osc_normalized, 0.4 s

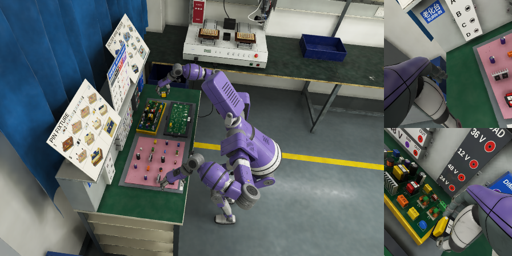R 586 -419 127, 0 -1 -100, 97 24 0, 40, tips 15 18 124, 24 72 125, 6 74 126, -10 42 58. L 420 380 197, 0 0 -100, -97 -26 0, 96, tips 15 12 123, 21 -106 124, 4 -106 125, -13 -107 122. Base. Camera 339 1155 1480, 1 -68 -73, -100 -7 6

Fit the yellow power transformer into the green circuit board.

[-0.171, 0.142, 0.022, 0.005, -0.011, 0.450, 0.48, 0.000, 0.000, 0.000, 0.000, 0.000, 0.000, 0.000, 0.000, 0.000, 0.000, 0.000, 0.000, 0.000, 0.000, 0.000, 0.000, 0.000, 0.000, -1.00, 0.000, 0.000, 0.000, 0.000, 0.000, 0.000, 0.000, 0.000, 0.000, 0.000, 0.000, 0.000, 0.000, 0.000, 0.000]
